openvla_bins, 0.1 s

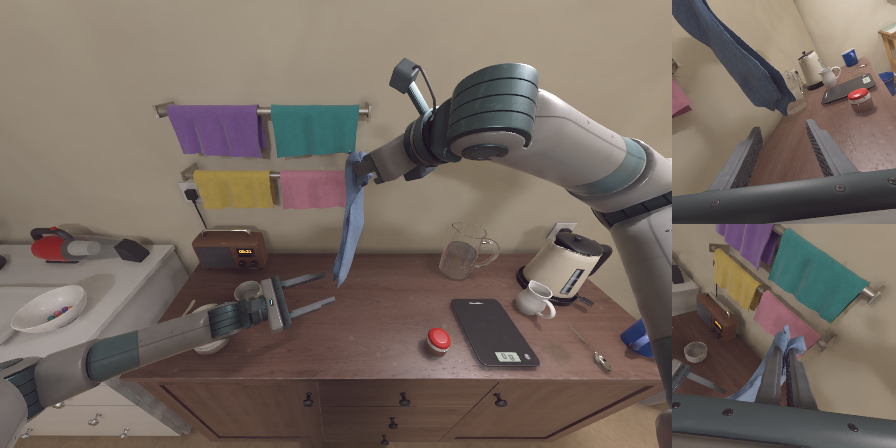R 55 -117 464, -38 -3 92, 79 -53 31, 7. L -31 182 637, 90 -18 41, 38 79 -48, 65. Base. Head 0 35. Camera 801, 0 -82 -58

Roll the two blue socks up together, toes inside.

126 129 128 133 128 116 12 128 128 128 128 128 128 129 128 128 128 128 128
